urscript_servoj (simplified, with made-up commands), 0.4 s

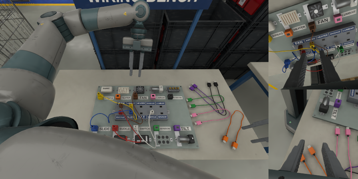R joints 83 87 -98 111 -62 80 -101, 370 -433 135, -27 49 -83, 88 48 0, 45. L joints 83 35 -81 104 -66 101 83, 474 134 217, -47 -8 -88, 17 -99 0, 33. Torso joints 794. Base. Head 19 57. Camera 121 20 644, 51 17 -84, 32 -95 0
right: servoj([1.4499, 1.5127, -1.7125, 1.9365, -1.0800, 1.4034, -1.7558])
right: rq_move(166)
left: servoj([1.4542, 0.6045, -1.4070, 1.8189, -1.1515, 1.7665, 1.4534])
left: rq_move(190)
set_torso([0.794])
set_base([0.000, 0.000, 0.0000])
set_head([0.3242, 0.9986])

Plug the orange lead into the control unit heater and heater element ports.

right: servoj([1.4282, 1.3529, -1.8424, 1.7001, -1.0100, 1.5634, -2.1794])
set_base([0.000, 0.000, -0.0004])
